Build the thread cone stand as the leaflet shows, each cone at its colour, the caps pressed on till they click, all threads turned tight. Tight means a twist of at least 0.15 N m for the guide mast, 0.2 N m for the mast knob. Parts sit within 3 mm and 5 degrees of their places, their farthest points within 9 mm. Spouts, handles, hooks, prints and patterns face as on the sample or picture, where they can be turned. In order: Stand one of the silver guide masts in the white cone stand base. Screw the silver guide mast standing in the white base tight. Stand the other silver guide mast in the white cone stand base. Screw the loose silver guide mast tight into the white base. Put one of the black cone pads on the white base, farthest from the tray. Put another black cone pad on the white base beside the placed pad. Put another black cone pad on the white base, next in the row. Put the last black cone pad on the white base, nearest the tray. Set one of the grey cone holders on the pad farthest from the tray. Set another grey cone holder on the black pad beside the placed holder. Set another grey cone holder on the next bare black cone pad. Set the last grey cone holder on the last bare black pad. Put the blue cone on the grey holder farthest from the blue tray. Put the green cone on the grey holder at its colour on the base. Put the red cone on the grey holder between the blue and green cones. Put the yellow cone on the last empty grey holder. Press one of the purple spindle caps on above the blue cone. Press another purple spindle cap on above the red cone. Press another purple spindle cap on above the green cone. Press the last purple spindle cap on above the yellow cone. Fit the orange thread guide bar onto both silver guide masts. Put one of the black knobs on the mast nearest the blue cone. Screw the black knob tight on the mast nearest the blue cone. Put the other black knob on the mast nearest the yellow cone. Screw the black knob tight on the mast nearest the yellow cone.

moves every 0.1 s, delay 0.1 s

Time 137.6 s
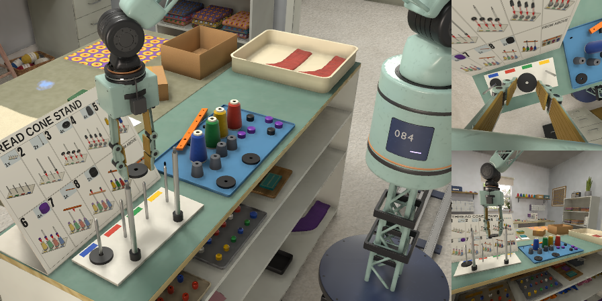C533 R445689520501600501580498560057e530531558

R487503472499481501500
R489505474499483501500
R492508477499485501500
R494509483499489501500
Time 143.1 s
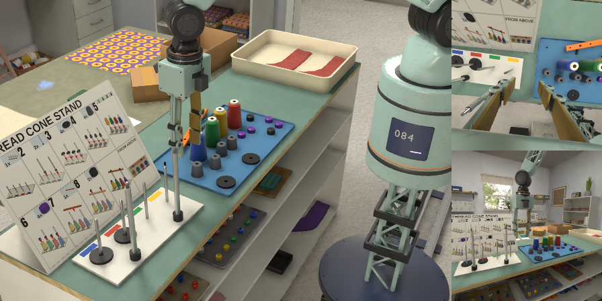C533 R477693556499600499554502584067e541511576

R541508535
R542509535
R541512535
R541513535
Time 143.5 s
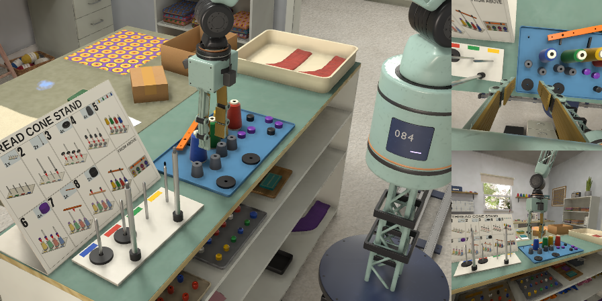C533 R494697571499600499554502584067e545506584

R540516534
R539519534
R536524533
R532529531
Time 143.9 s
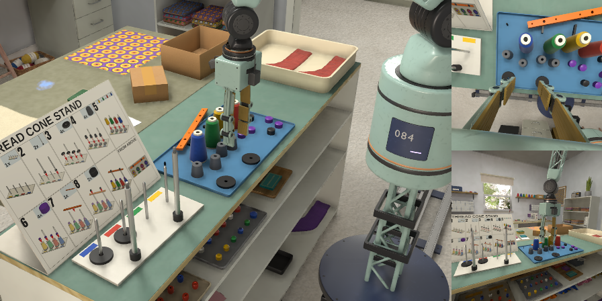C533 R511704586499600499554502584067e544505591

R526532525
R518532518
R510527510
R505520504
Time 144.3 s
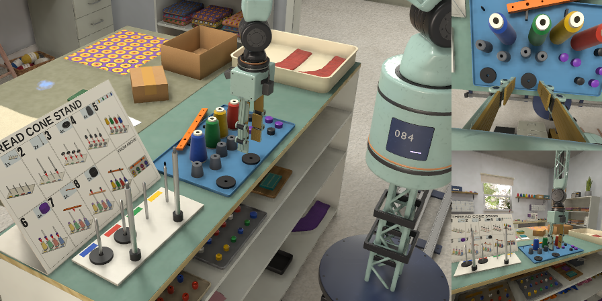C533 R520715595499600500554501584067e534513597

R502512502
R500506501
R499503500
hold
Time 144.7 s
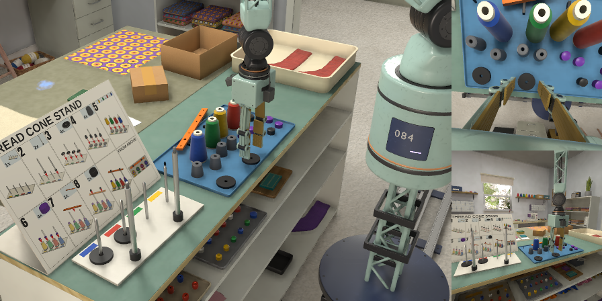C533 R521721596500600500554500584067e529519597

R500500500
hold
hold
hold
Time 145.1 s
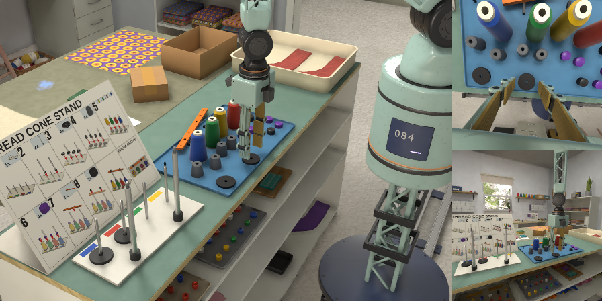C533 R521722596500600500554500584067e529519597

R500507500
R500513500
R500516500
R500512500
R500508500
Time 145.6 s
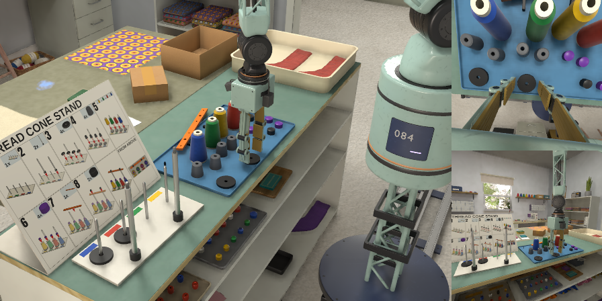C533 R521726596500600500554500584067e526523597

R500505500
hold
hold
hold
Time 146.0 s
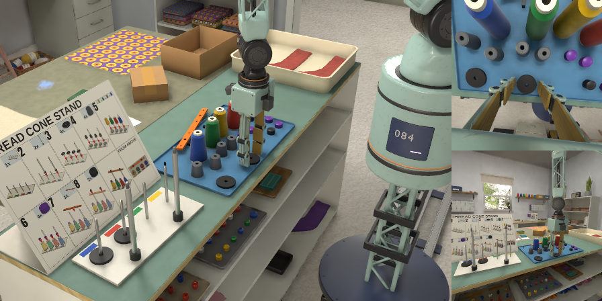C533 R521728596500600500554500584067e524526596

R500500500500500500487
hold
hold
hold
hold
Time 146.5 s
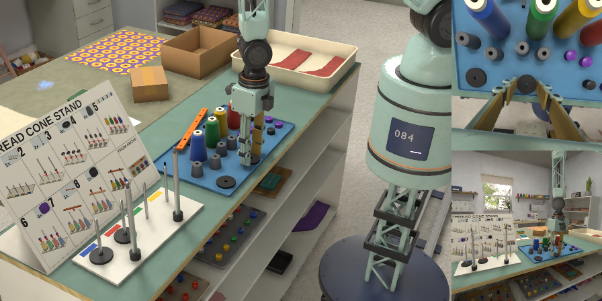C533 R521728596500600500554500584057e524526596

R500500500500500500496
hold
hold
R499490499
R497479497
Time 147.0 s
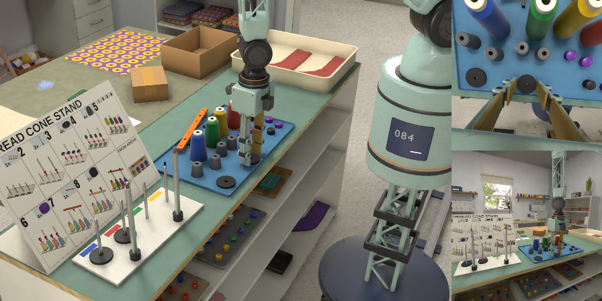C533 R521728596500600500554500584056e524526596

R493467492
R486463486
R479462478
R473464472
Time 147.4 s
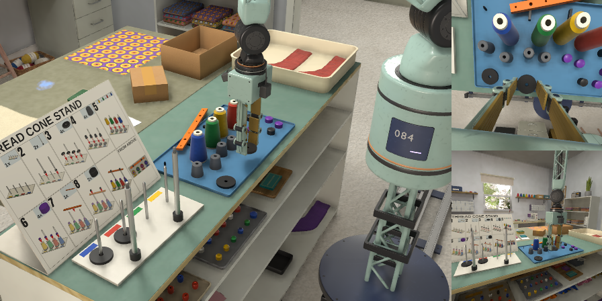C533 R517714592500600500554500584056e533515595

R468469467
R465474465
R463479463
R461482461
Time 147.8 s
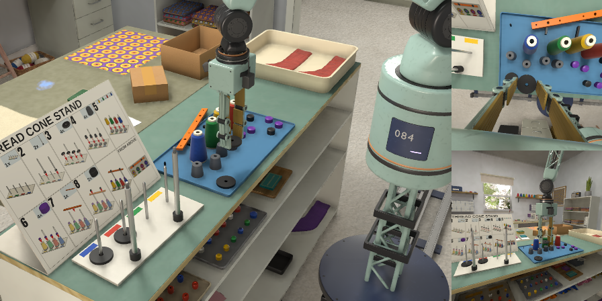C533 R504702578501600501554499584056e543507588

R462484461
R462487461
R461489461
R461490461
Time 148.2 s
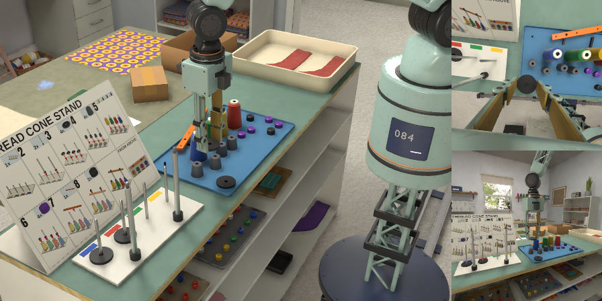C533 R488695562501600501554498584056e544508580

R461491461
R461491460
R460493460
R460494460
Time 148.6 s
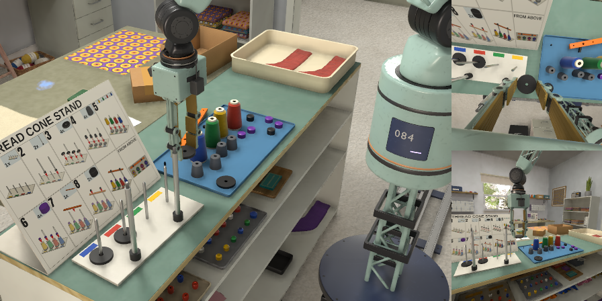C533 R472691546502600501554498584056e541513572

R460496461
R462499462
R467504467
R474507474
